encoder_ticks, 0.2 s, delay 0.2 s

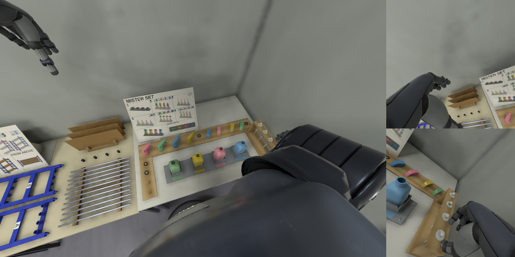R joints -21 8 78 97 55 -75 -55, 155 -614 171, 5 -2 -100, 94 -33 5, 22, tips 15 21 124, 15 72 125, 6 43 74, -10 40 66, -21 39 59. L joints 101 27 -70 89 67 -97 57, 601 95 636, 0 0 -100, -100 0 0, 96, tips 15 12 123, 21 -106 124, 4 -106 125, -13 -107 122, -28 -104 102. Torso joints 931. Base. Head -31 56. Camera 111 -37 830, 48 -29 -83, -52 -85 0
1809,2145,2931,3147,2674,1191,1422,22,15,21,124,15,72,125,6,43,74,-10,40,66,-21,39,59,3198,2354,1255,3060,2807,946,2691,96,15,12,123,21,-106,124,4,-106,125,-13,-107,122,-28,-104,102,931,0,0,2048,1691,2687

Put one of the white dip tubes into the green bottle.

1817,2138,2920,3108,2673,1223,1390,12,15,29,124,15,66,125,6,44,74,-10,40,67,-21,39,59,3198,2355,1255,3060,2807,946,2691,96,15,12,123,21,-106,124,4,-106,125,-13,-107,122,-28,-104,102,931,0,0,2048,1692,2687
